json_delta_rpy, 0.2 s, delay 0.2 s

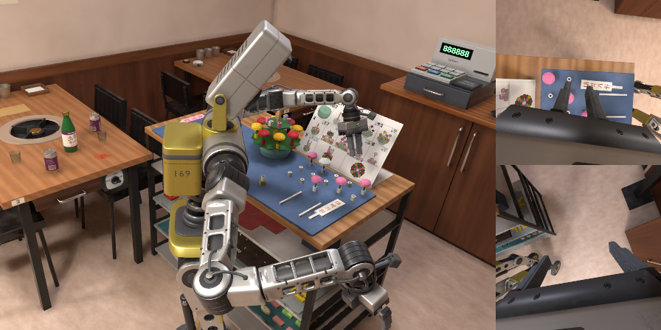R 365 -485 218, 37 21 -91, 49 -87 0, 110. L 571 246 230, 20 -35 -91, -88 -47 -1, 27. Base. Camera -33 -1160 1000, 12 85 -51, 99 -10 7

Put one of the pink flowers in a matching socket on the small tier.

{"left": {"position": {"x": 0.7, "y": -0.6, "z": 0.1}}, "base": {"forward": 0.0, "left": 0.0, "turn_left": 3.0}}
